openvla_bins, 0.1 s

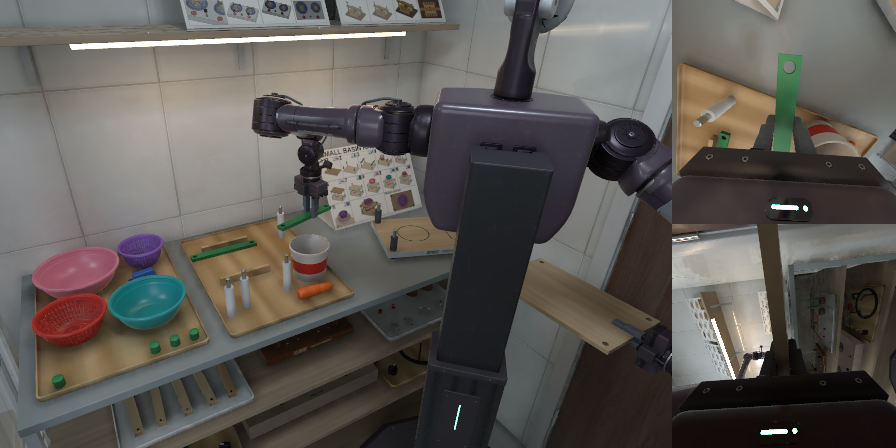R 730 267 1167, -50 -40 77, -3 89 45, 12. L -84 -38 1488, -3 88 48, 73 34 -59, 25. Base. Camera 823, 2 -88 -48

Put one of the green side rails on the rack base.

128 128 128 128 128 128 0 144 124 131 128 115 120 0 128 128 128
